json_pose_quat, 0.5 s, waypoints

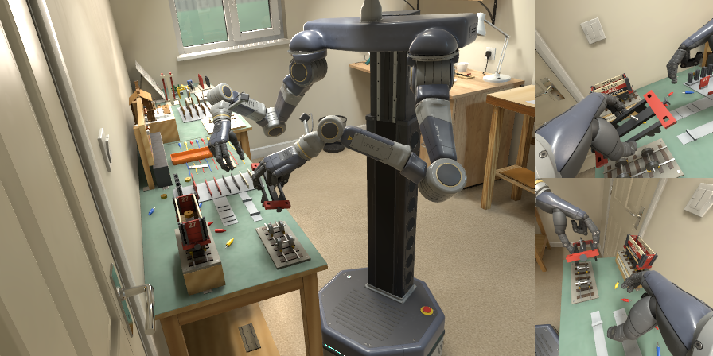R 400 -284 200, -10 34 -93, 94 34 3, 76, tips 15 1 125, 24 93 125, 6 92 125, -10 40 66, -22 39 60. L 457 -78 198, 1 -42 -91, -85 47 -23, 52, tips 15 -13 124, 24 -81 125, 6 -81 125, -10 -43 56, -22 -42 51. Base. Camera 1193 668 719, -63 -65 -43, -67 73 -11
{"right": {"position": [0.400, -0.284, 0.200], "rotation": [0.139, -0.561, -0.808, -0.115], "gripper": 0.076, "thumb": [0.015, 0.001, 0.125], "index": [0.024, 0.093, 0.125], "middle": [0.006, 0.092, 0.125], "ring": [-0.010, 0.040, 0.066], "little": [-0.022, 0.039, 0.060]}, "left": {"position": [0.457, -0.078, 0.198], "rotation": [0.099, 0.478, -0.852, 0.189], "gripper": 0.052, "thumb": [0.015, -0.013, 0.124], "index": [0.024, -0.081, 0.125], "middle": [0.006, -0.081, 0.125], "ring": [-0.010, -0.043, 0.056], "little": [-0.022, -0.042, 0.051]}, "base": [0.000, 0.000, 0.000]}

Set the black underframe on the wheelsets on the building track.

{"right": {"position": [0.397, -0.288, 0.163], "rotation": [0.128, -0.566, -0.810, -0.090], "gripper": 0.077, "middle": [0.006, 0.093, 0.125], "little": [-0.021, 0.039, 0.060]}, "left": {"position": [0.459, -0.064, 0.173], "rotation": [0.024, 0.495, -0.867, 0.048], "gripper": 0.037, "thumb": [0.016, -0.043, 0.117], "index": [0.023, -0.067, 0.123], "middle": [0.005, -0.065, 0.122], "ring": [-0.011, -0.044, 0.055], "little": [-0.021, -0.042, 0.051]}}
